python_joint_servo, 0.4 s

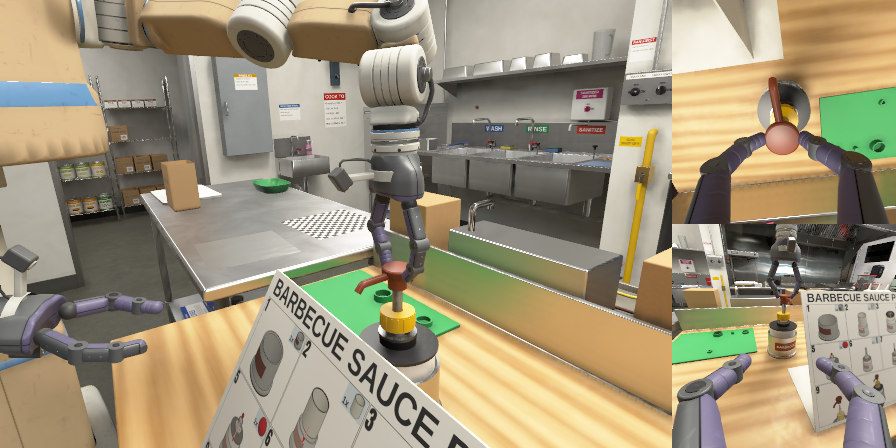R joints 1 -5 -39 77 -21 -5 83, 337 152 203, 47 86 -20, 88 -48 0, 75, tips 0 -46 146, 0 45 146. L joints 76 27 -44 13 -83 -40 51, 488 435 236, 1 1 -100, -96 29 -1, 33, tips 0 23 145, 0 -27 146. Torso joints 744. Camera 806 59 436, -73 63 -28, 66 75 -5
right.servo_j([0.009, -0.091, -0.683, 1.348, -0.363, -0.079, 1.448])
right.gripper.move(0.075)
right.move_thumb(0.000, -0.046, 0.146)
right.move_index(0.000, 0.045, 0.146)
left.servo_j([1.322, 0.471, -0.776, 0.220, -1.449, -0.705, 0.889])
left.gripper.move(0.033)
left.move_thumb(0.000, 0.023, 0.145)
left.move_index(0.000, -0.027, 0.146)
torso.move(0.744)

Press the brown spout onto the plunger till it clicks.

right.servo_j([0.004, -0.087, -0.683, 1.365, -0.365, -0.088, 1.451])
left.servo_j([1.397, 0.439, -1.044, 0.157, -1.467, -0.470, 0.930])
left.gripper.move(0.068)
left.move_thumb(0.000, 0.044, 0.145)
left.move_index(0.000, -0.045, 0.146)
torso.move(0.742)
